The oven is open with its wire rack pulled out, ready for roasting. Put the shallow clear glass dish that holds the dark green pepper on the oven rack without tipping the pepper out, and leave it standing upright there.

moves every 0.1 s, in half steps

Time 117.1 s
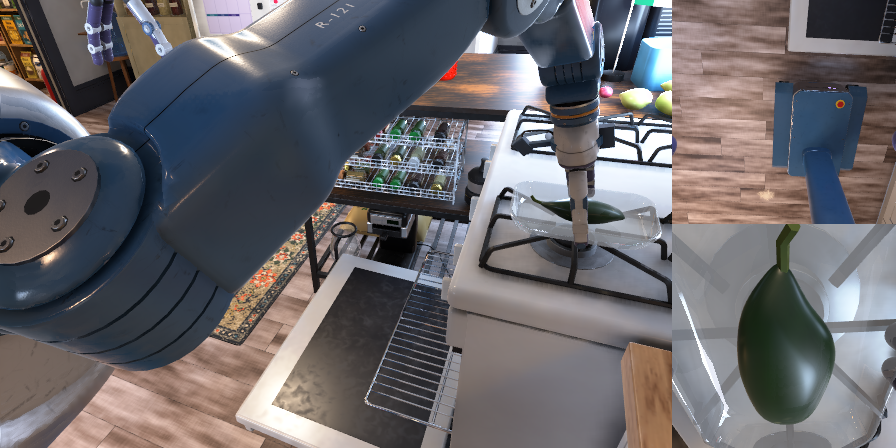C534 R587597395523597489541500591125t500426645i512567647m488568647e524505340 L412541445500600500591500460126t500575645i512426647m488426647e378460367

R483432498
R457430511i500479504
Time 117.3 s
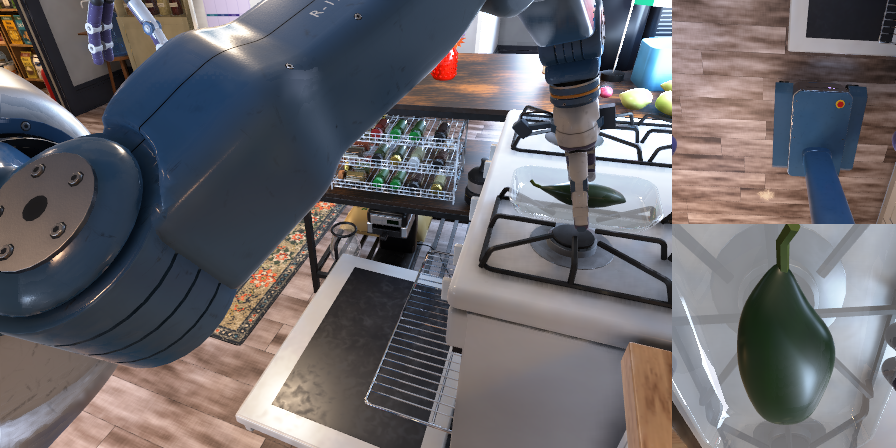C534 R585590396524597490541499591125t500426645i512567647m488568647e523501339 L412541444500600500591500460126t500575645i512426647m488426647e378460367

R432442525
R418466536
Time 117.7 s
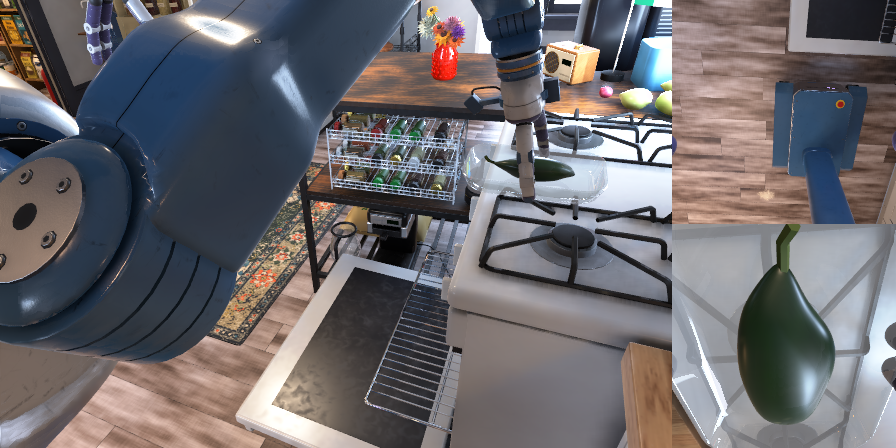C534 R567585406524596489541500591125t500426645i512567647m488568647e513494343 L412541444500600500591500460126t500575645i512426647m488426647e378460367

R412496544
R411494542
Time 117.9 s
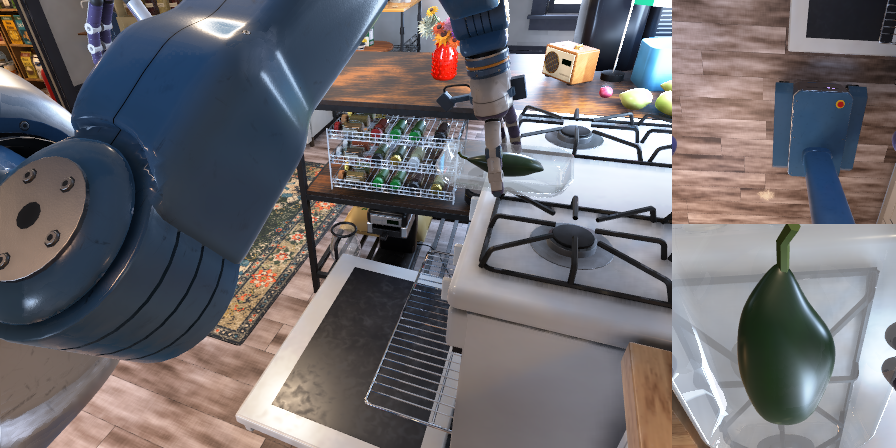C534 R558585412524596489541500591125t500426645i512567647m488568647e507493347 L412541445500600500591500460126t500575645i512426647m488426647e378460367

R411494542
R410496544
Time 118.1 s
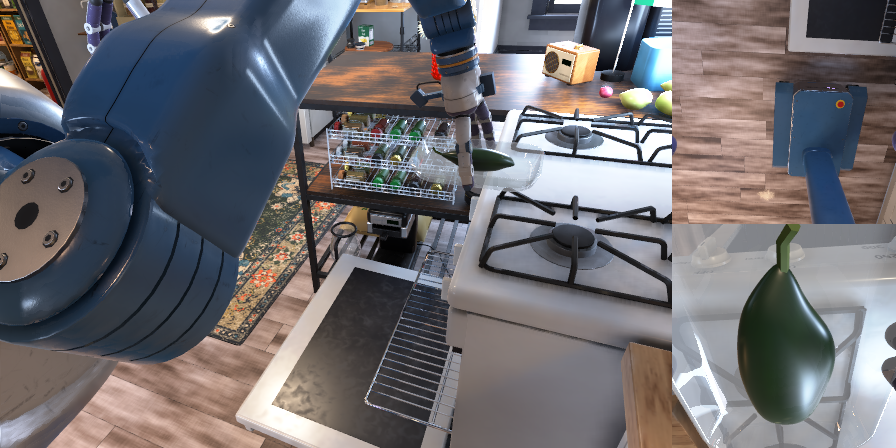C534 R549585417524596489541500591125t500426645i512567647m488568647e501493351 L412541444500600500591500460126t500575645i512426647m488426647e378460367

R411500542
R409504541
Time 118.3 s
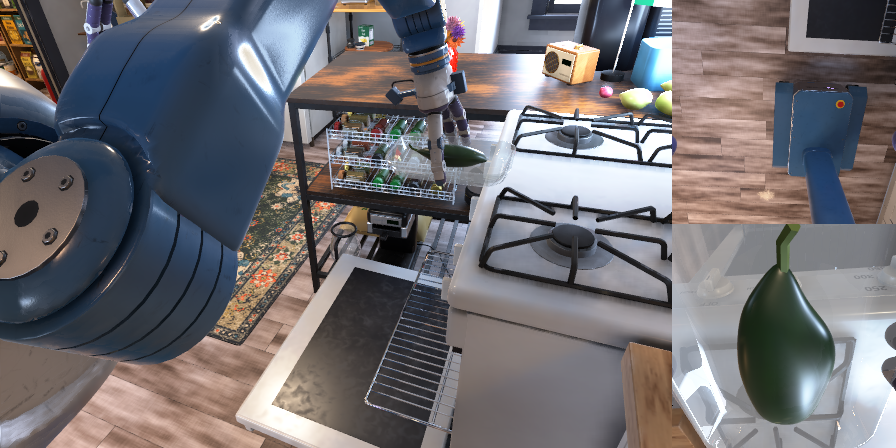C534 R539585422524596489542500591125t500426645i512567647m488568647e495494355 L412541444500600500591500460126t500575645i512426647m488426647e378460367

R408508538499500502500
R410518535497498501500
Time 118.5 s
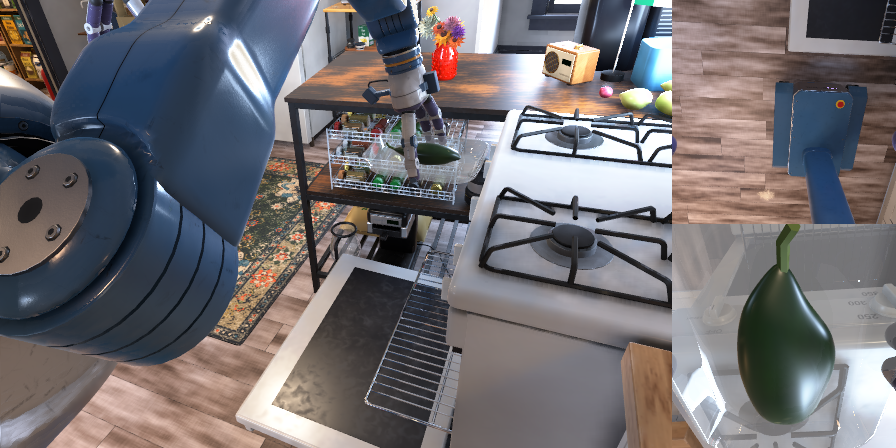C534 R530586428524596489541500591125t500426645i512567647m488568647e489496358 L412541444500600500591500460126t500575645i512426647m488426647e378460367

R415532530496498503500
R430548515496500503500
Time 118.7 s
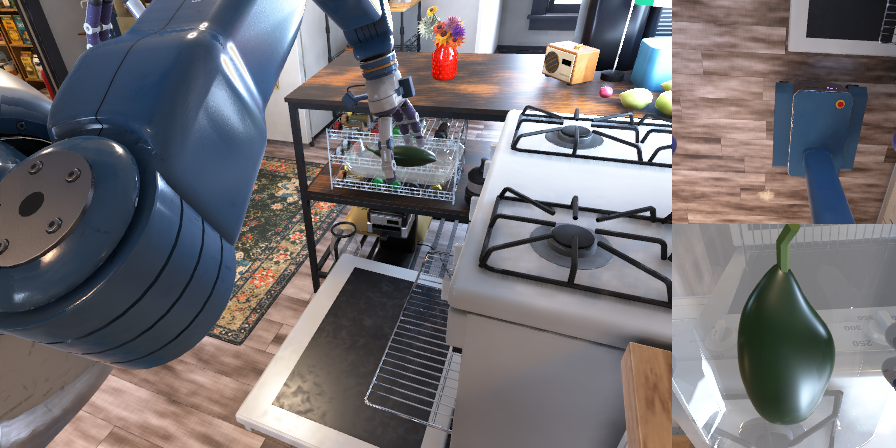C534 R521590433524596488541501591125t500426645i512567647m488568647e484501362 L411541444500600500591500460126t500575645i512426647m488426647e378460367

R447562504
R470554492
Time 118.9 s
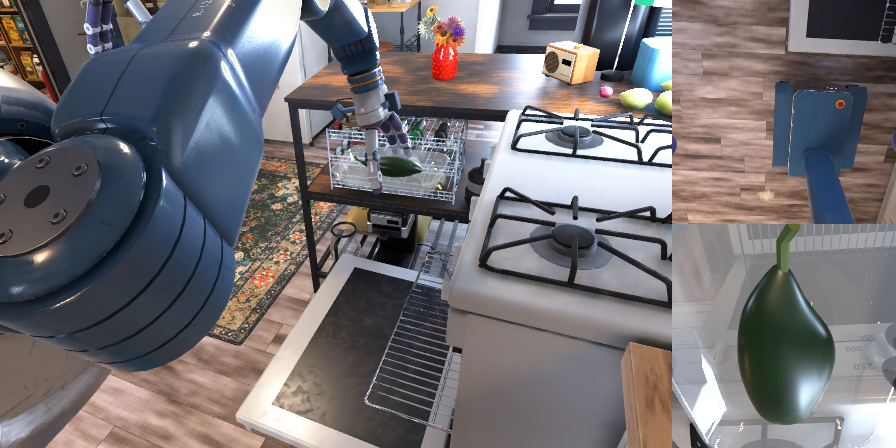C534 R517597435524596488541501591125t500426645i512567647m488568647e482506365 L412541445500600500591500460126t500575645i512426647m488426647e378460367

R484538481
R492518476
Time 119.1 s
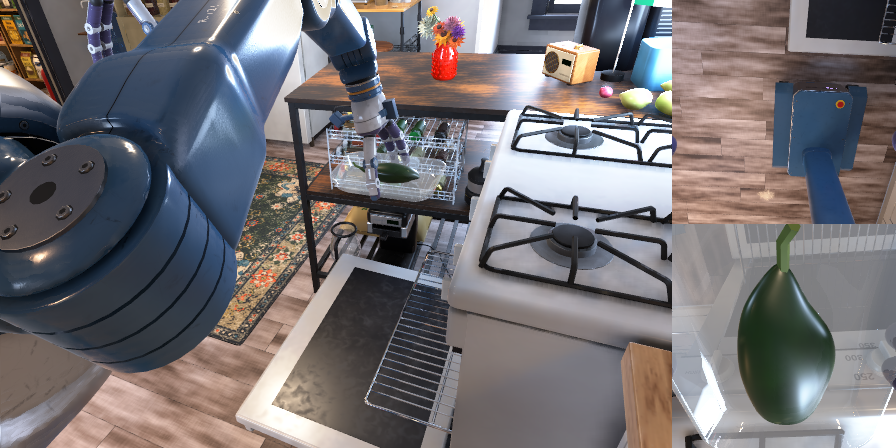C534 R517599436524596489541501591125t500426645i512567647m488568647e482509366 L412541445500600500591500460126t500575645i512426647m488426647e378460367

hold
hold
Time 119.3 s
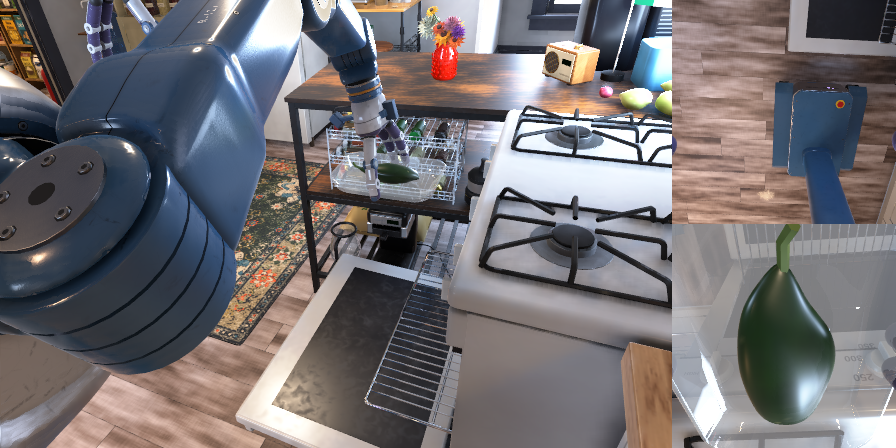C534 R517599436524596489541500591125t500426645i512567647m488568647e482509366 L412541444500600500591500460126t500575645i512426647m488426647e378460367

hold
hold
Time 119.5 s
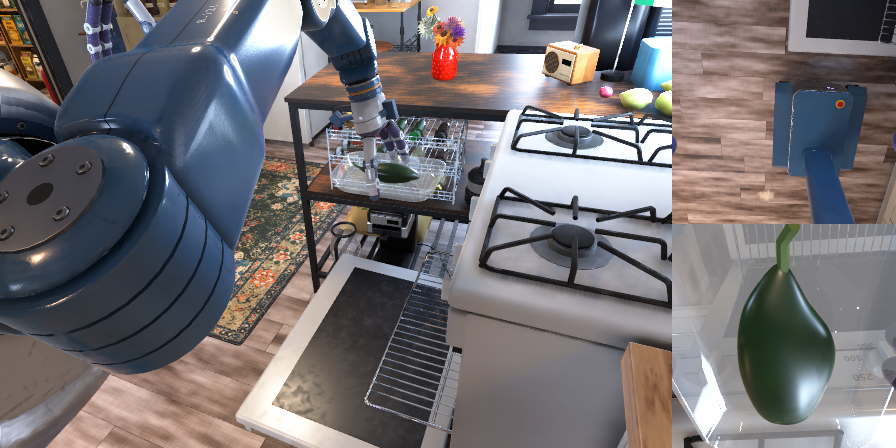C534 R517599436524597489541500591125t500426645i512567647m488568647e482509366 L412541444500600500591500460126t500575645i512426647m488426647e378460367

hold
hold
R492508470
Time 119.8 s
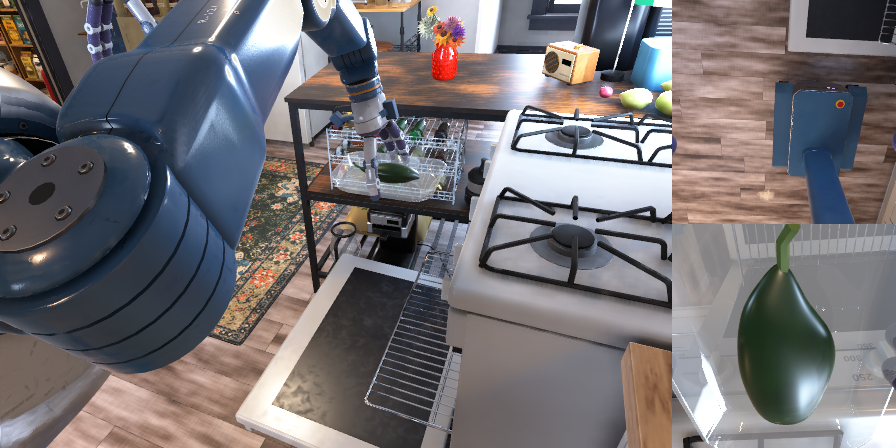C534 R517599436524597489541500591125t500426645i512567647m488568647e482509366 L412541445500600500591500460126t500575645i512426647m488426647e378460367

hold
hold
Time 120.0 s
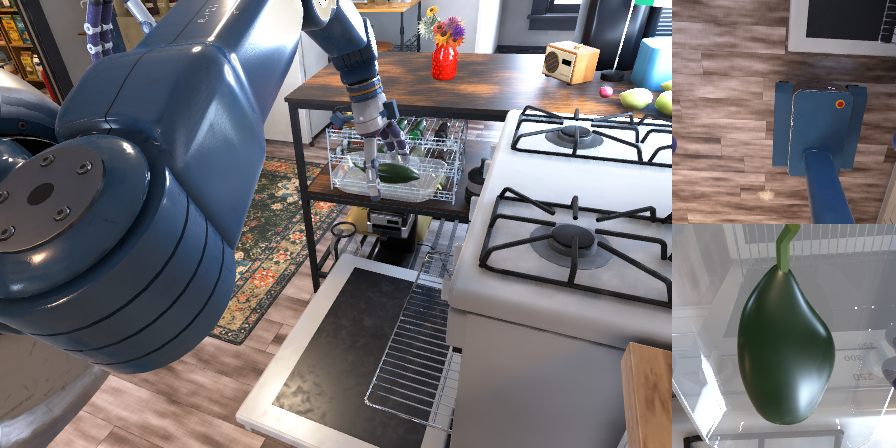C534 R517599436524597489541500591125t500426645i512567647m488568647e482509366 L412541444500600500591500460126t500575645i512426647m488426647e378460367

hold
hold
R491514472t500530506i500478504m500475504e515572514 L496502494e519532544
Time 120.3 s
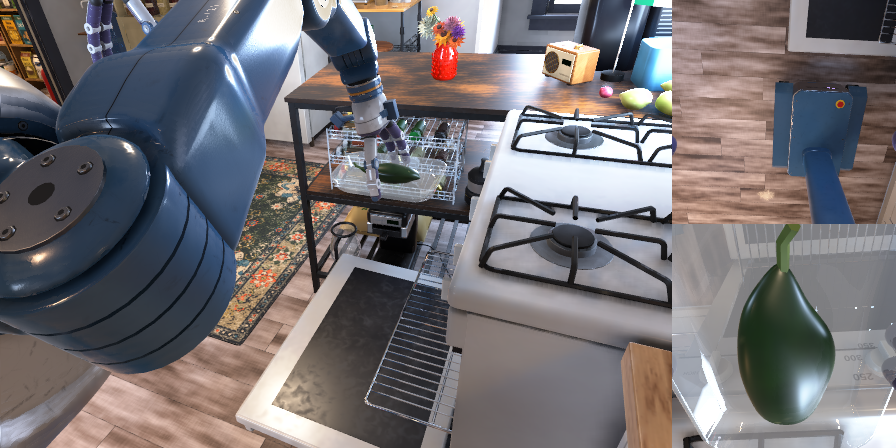C534 R517599436524597489541500591125t500426645i512567647m488568647e482509366 L412541445500600500591500460126t500575645i512426647m488426647e378460367

R491522473e515578514 L496510494e519540544
R491528473e515586514 L497518496e519546544
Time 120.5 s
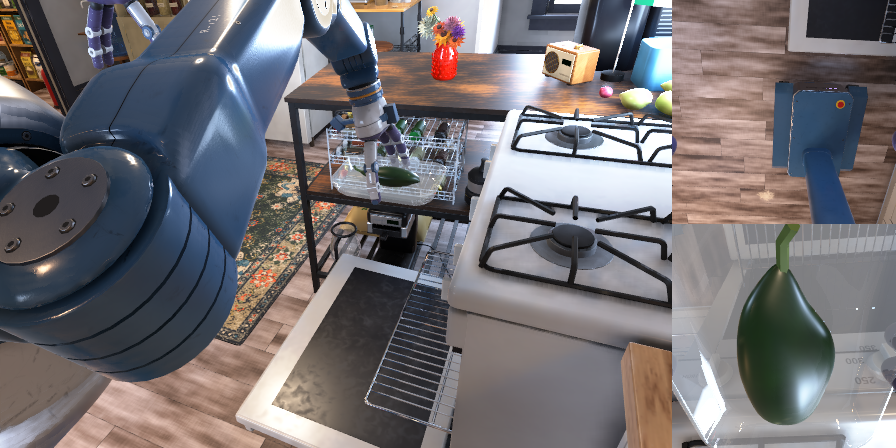C534 R517601436524597489541500591125t500426645i512567647m488568647e482510366 L412543444500600500591500460126t500575645i512426647m488426647e378462367

R491532473e514590513 L497524496e520552545
R491538473e514596513 L498530495e519560543
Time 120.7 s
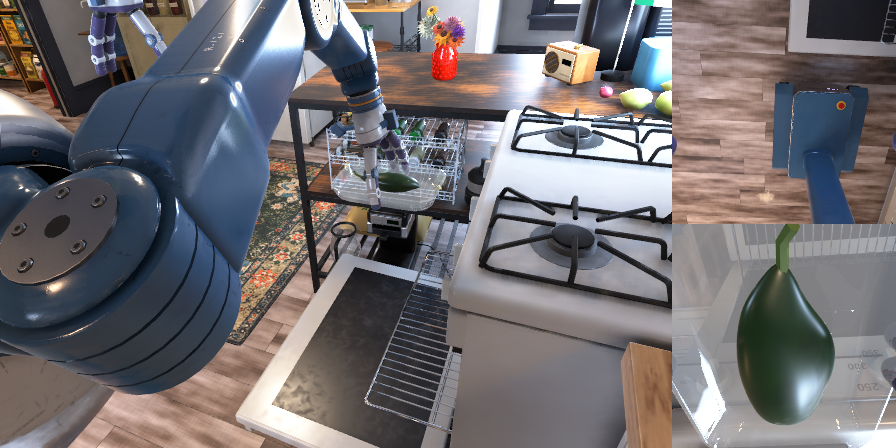C534 R517605436524596489541500591125t500426645i512567647m488568647e482513366 L412546445500600500591500460126t500575645i512426647m488426647e378464368

R492542476e514602513 L498534495e519564543
R493546477e515606514 L496540494e519566543
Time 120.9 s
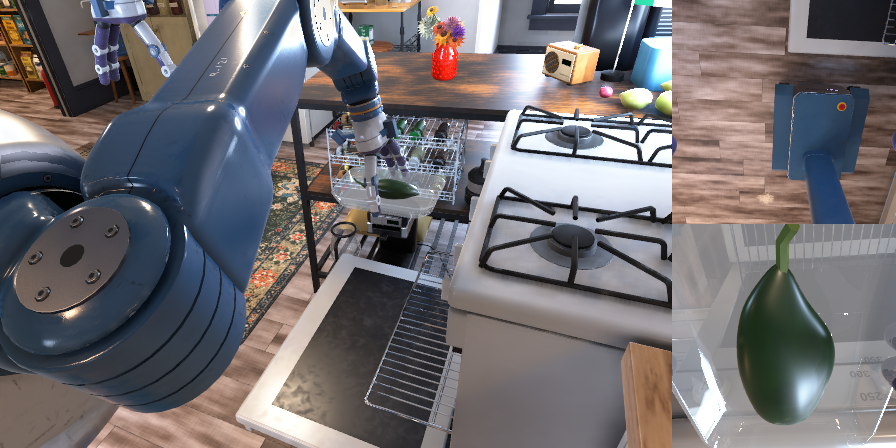C534 R517609436524596489541500591125t500426645i512567647m488568647e482518366 L412551445500600500591500460126t500575645i512426647m488426647e378469368

R493554477e515610514 L496548494e520568545
R492554479497500501500e515608514 L497548496e520568545
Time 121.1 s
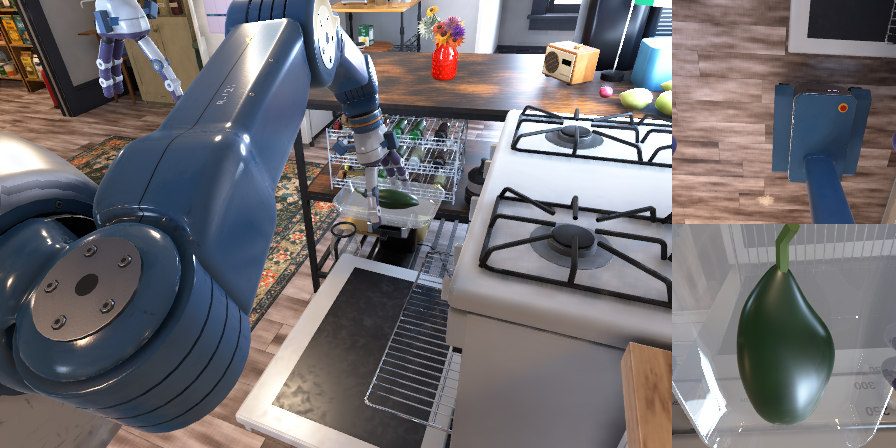C534 R517615436524596489541500591125t500426645i512567647m488568647e482523366 L412557444500600500591500460126t500575645i512426647m488426647e378473368

R492546479e514602513 L497540496e519566543
R492544479e514602513 L498538495e519566543
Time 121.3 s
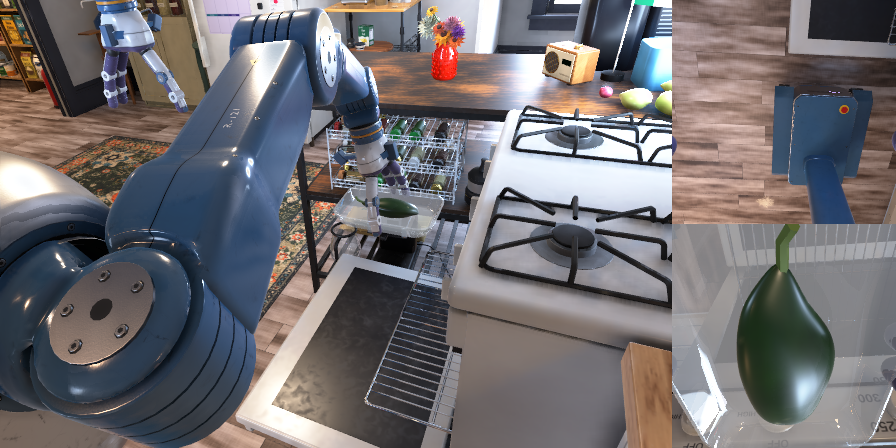C534 R517619436524597489541500591125t500426645i512567647m488568647e482528366 L412561445500600500591500460126t500575645i512426647m488426647e378478368

R492538479e513598511 L496534494e519564540
R492538479e513598511 L496534494e519564540
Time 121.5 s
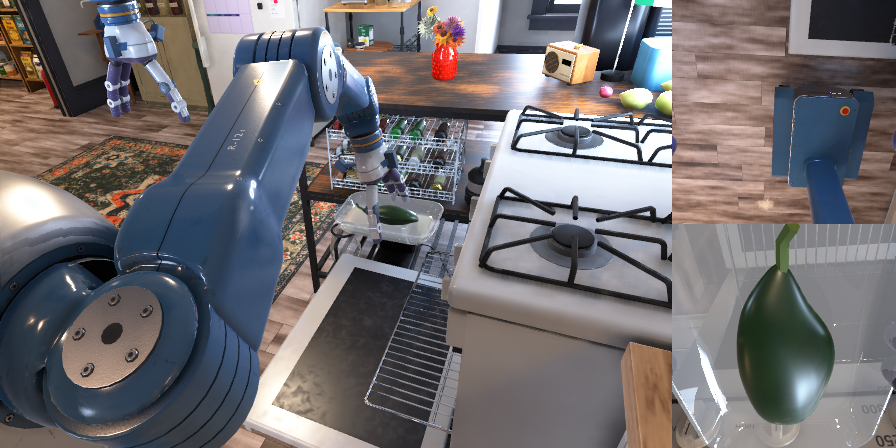C534 R517623436524597489541500591125t500426645i512567647m488568647e482532366 L411566444500600500591500460126t500575645i512426647m488426647e378482368

R492540480e512600512 L498536495e519564540
R493540481498500499500e512598512 L497536496e520564541
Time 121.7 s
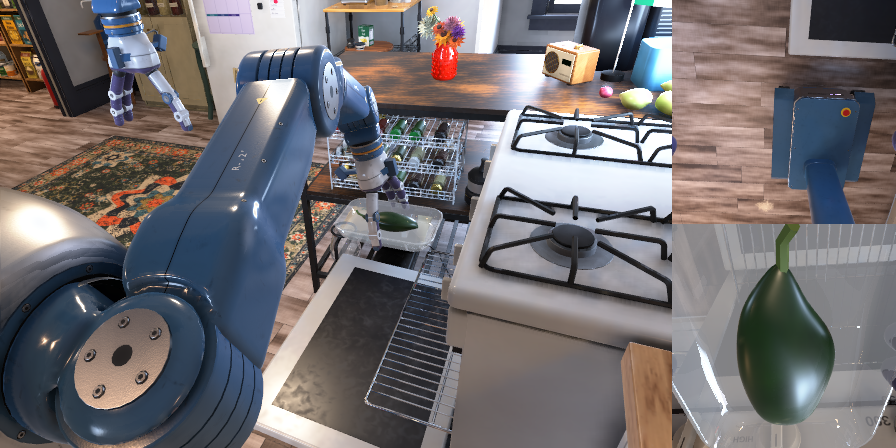C534 R517628436524596489541500591125t500426645i512567647m488568647e482537366 L412570444500600500591500460126t500575645i512426647m488426647e378486368

R493542483e513600511 L497538496e518566542
R493536483e513598511 L498536495e519564540
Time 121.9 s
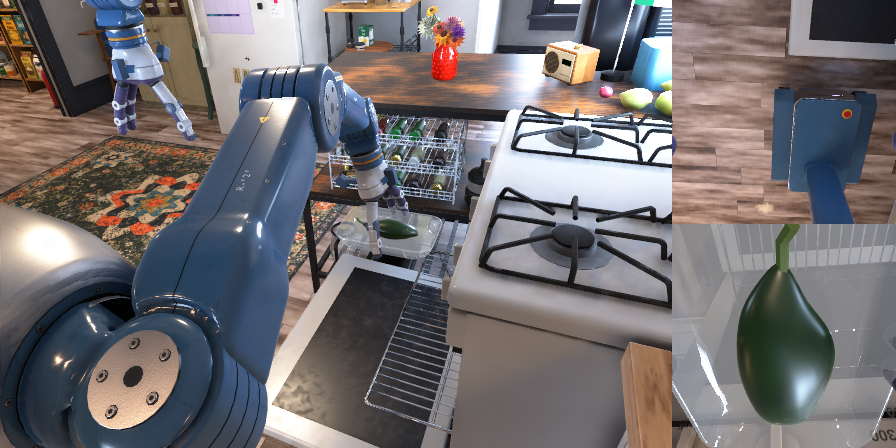C534 R517632436524596489541500591125t500426645i512567647m488568647e482541366 L412574445500600500591500460126t500575645i512426647m488426647e378491368

R493538483e514600511 L498538495e519564540
R494538486e514600511 L498538495e519564540
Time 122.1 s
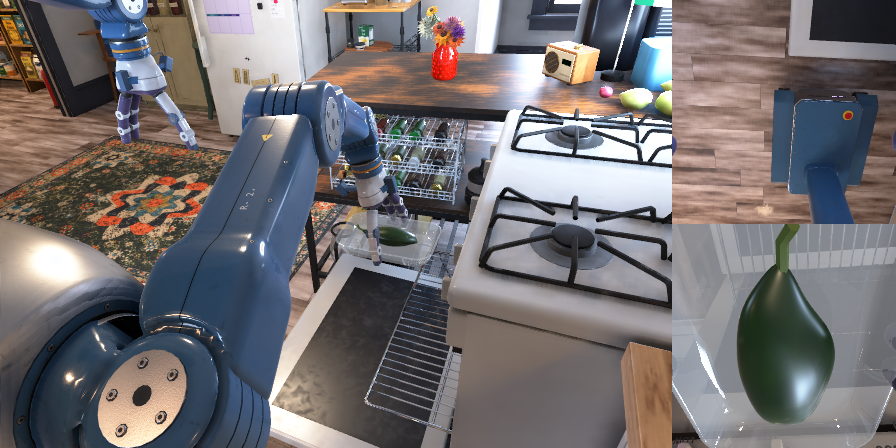C534 R517637436524596489541500591125t500426645i512567647m488568647e482546366 L412579444500600500591500460126t500575645i512426647m488426647e378496368

R494536486e514596511 L497536496e517562539
R495532487e513592511 L497532496e517562539
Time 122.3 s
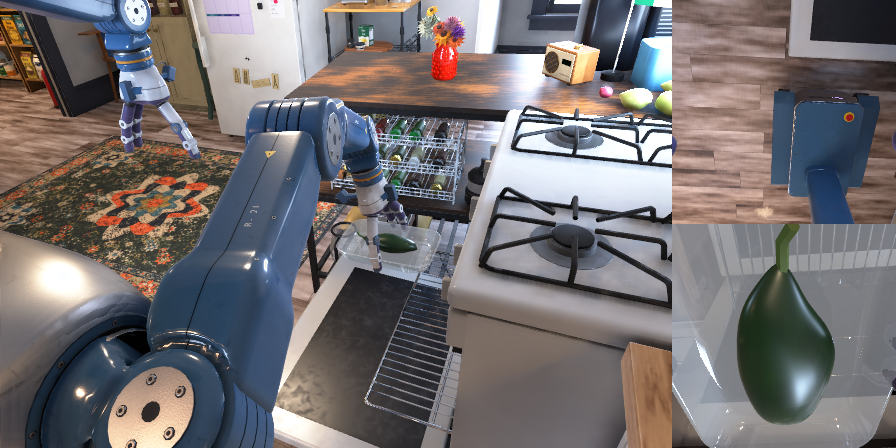C534 R517641436524596489541500591125t500426645i512567647m488568647e482550366 L412583445500600500591500460126t500575645i512426647m488426647e378500369

R495532487500498500500e513592511 L496532494e518562537
R495536487e513596511 L496536494e518564537
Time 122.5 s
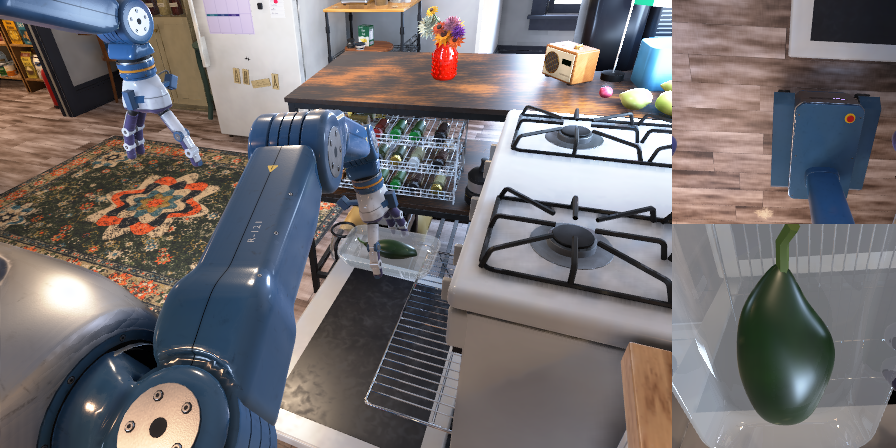C534 R517645436524596489541500591125t500426645i512567647m488568647e482554366 L411587444500600500591500460126t500575645i512426647m488426647e378504368

R494536488500500500500e513598511 L498538495e517566539
R494534488e513598511 L497538496e517564539
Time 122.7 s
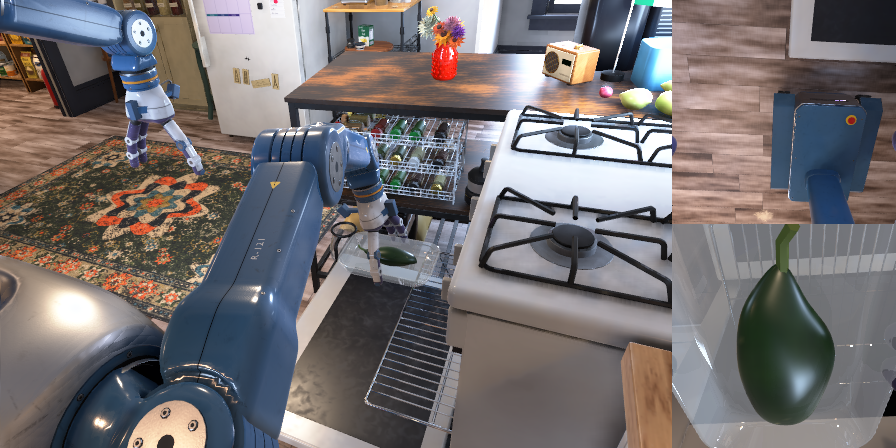C534 R517650436524596489541500591125t500426645i512567647m488568647e482559366 L412592444500600500591500460126t500575645i512426647m488426647e378509369

R494532490e513596511 L497538496e518564537
R494536490e513598511 L498540495e518564537
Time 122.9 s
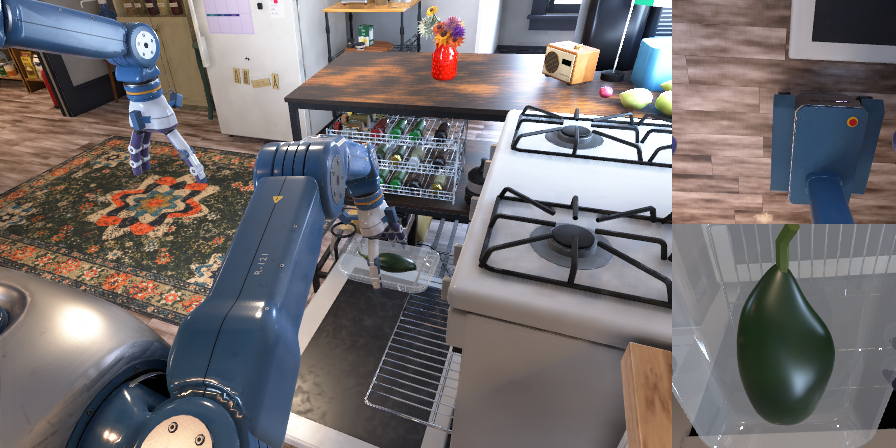C534 R517654436524596489541500591125t500426645i512567647m488568647e482563366 L411596445500600500591500460126t500575645i512426647m488426647e378513369

R496536489e513596511 L498538495e518564537
R495536491e513596511 L498540495e518564537
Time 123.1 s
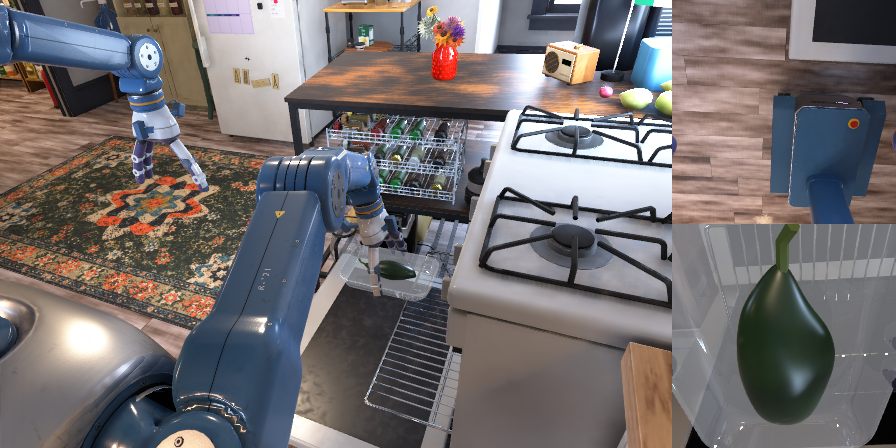C534 R517659435524596489541500591125t500426645i512567647m488568647e482568366 L412601444500600500591500460126t500575645i512426647m488426647e378518369

R495532491e513594511 L497538496e516562536
R495528491e513592511 L497534496e516560536
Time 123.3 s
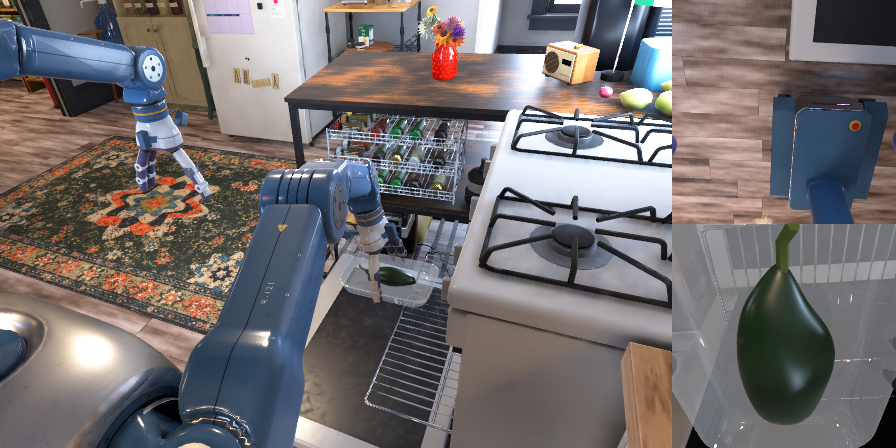C534 R517664435524596489541500591125t500426645i512567647m488568647e482573366 L412605445500600500591500460126t500575645i512426647m488426647e378522369

R495530491e513592511 L498534495e516560536
R495530491e513592511 L498534495e517560535
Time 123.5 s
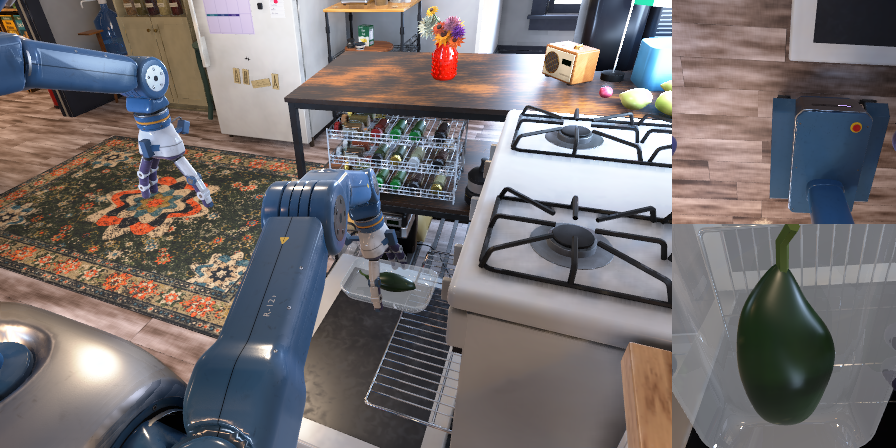C534 R517668435524596489541500591125t500426645i512567647m488568647e482577366 L412609444500600500591500460126t500575645i512426647m488426647e378526369

R495532491e513592511 L497536496e516562536
R497530492e513592511 L497536496e516562536
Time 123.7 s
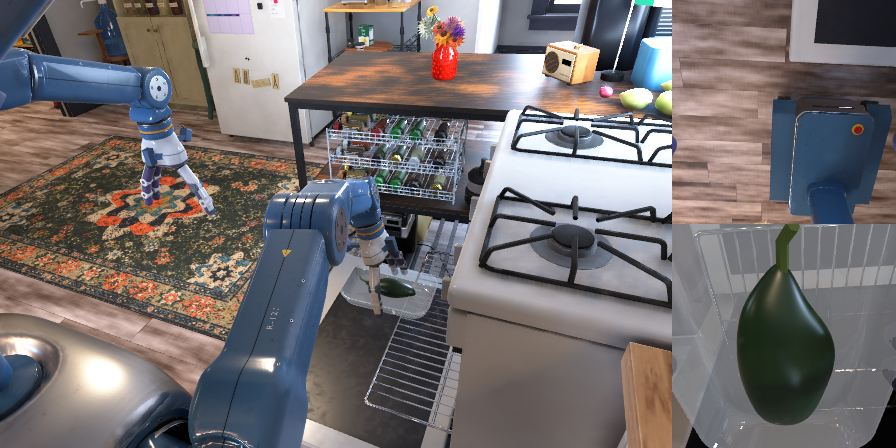C534 R517672435524596489541500591125t500426645i512567647m488568647e482582366 L412614444500600500591500460126t500575645i512426647m488426647e378531369

R495530491e513592511 L497536496e517560535
R495532491e511592510 L498536495e517560535
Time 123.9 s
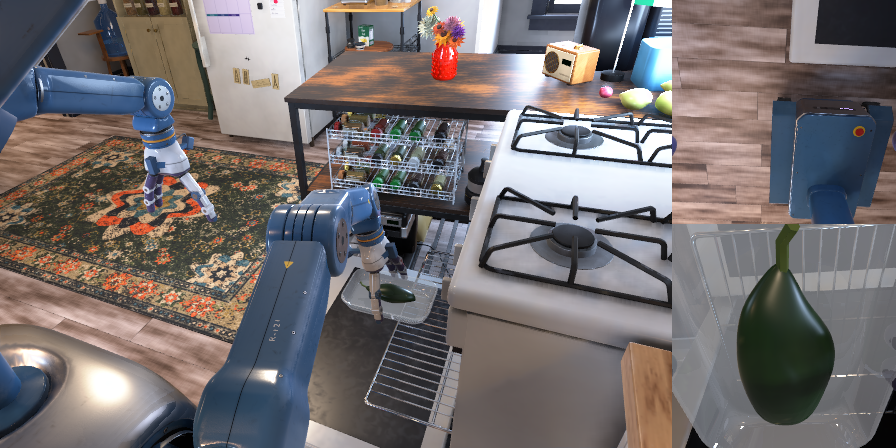C534 R517676435524596489541500591125t500426645i512567647m488568647e482586366 L411618444500600500591500460126t500575645i512426647m488426647e378535369

R495530491e511590510 L498534495e517560535
R495532491e511592510 L498536495e515562534
